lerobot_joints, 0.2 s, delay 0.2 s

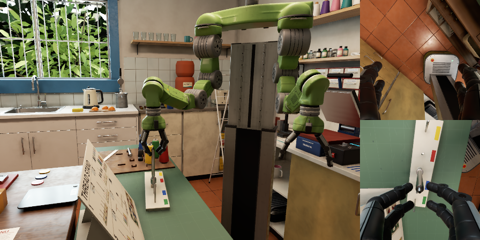R joints 8 -13 57 64 127 139 -19, 486 -254 180, 0 0 -100, -74 67 0, 23, tips 18 -19 147, 18 19 147, -18 19 147, -18 -19 146. L joints 18 -40 66 89 65 -154 137, 358 288 207, 0 0 -100, 0 -100 0, 126, tips 18 74 147, 18 -74 147, -18 -74 147, -18 74 147. Torso joints 841. Base. Camera 1263 288 484, -86 -47 -18, -48 88 1
{"right_j1.pos": 8.1, "right_j2.pos": -12.5, "right_j3.pos": 57.5, "right_j4.pos": 63.5, "right_j5.pos": 126.7, "right_j6.pos": 139.2, "right_j7.pos": -19.2, "right_grip.pos": 18, "right_thumb_x.pos": 18.2, "right_thumb_y.pos": -19.4, "right_thumb_z.pos": 147.1, "right_index_x.pos": 18.4, "right_index_y.pos": 19.2, "right_index_z.pos": 147.1, "right_middle_x.pos": -18.4, "right_middle_y.pos": 19.2, "right_middle_z.pos": 146.6, "right_ring_x.pos": -18.4, "right_ring_y.pos": -19.3, "right_ring_z.pos": 146.4, "left_j1.pos": 18.0, "left_j2.pos": -39.7, "left_j3.pos": 65.8, "left_j4.pos": 89.0, "left_j5.pos": 65.0, "left_j6.pos": -153.8, "left_j7.pos": 137.0, "left_grip.pos": 100, "left_thumb_x.pos": 18.4, "left_thumb_y.pos": 74.0, "left_thumb_z.pos": 146.6, "left_index_x.pos": 18.4, "left_index_y.pos": -74.1, "left_index_z.pos": 146.5, "left_middle_x.pos": -18.4, "left_middle_y.pos": -74.1, "left_middle_z.pos": 146.5, "left_ring_x.pos": -18.4, "left_ring_y.pos": 74.1, "left_ring_z.pos": 146.5, "t1.pos": 841.1, "forward.pos": 0.0, "left.pos": 0.0, "turn_left.pos": 0.0}

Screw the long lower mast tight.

{"right_j1.pos": 7.9, "right_j2.pos": -19.5, "right_j3.pos": 66.4, "right_j4.pos": 59.6, "right_j5.pos": 129.7, "right_j6.pos": 135.4, "right_j7.pos": -63.7, "right_grip.pos": 18, "right_thumb_x.pos": 18.2, "right_thumb_y.pos": -19.4, "right_thumb_z.pos": 147.1, "right_index_x.pos": 18.4, "right_index_y.pos": 19.3, "right_index_z.pos": 147.1, "right_middle_x.pos": -18.4, "right_middle_y.pos": 18.8, "right_middle_z.pos": 146.2, "right_ring_x.pos": -18.4, "right_ring_y.pos": -19.4, "right_ring_z.pos": 146.4, "left_j1.pos": 18.0, "left_j2.pos": -39.7, "left_j3.pos": 65.7, "left_j4.pos": 89.0, "left_j5.pos": 65.0, "left_j6.pos": -153.8, "left_j7.pos": 137.0, "left_grip.pos": 100, "left_thumb_x.pos": 18.4, "left_thumb_y.pos": 74.0, "left_thumb_z.pos": 146.6, "left_index_x.pos": 18.4, "left_index_y.pos": -74.1, "left_index_z.pos": 146.5, "left_middle_x.pos": -18.4, "left_middle_y.pos": -74.1, "left_middle_z.pos": 146.5, "left_ring_x.pos": -18.4, "left_ring_y.pos": 74.1, "left_ring_z.pos": 146.5, "t1.pos": 841.1, "forward.pos": 0.0, "left.pos": -0.1, "turn_left.pos": 0.0}
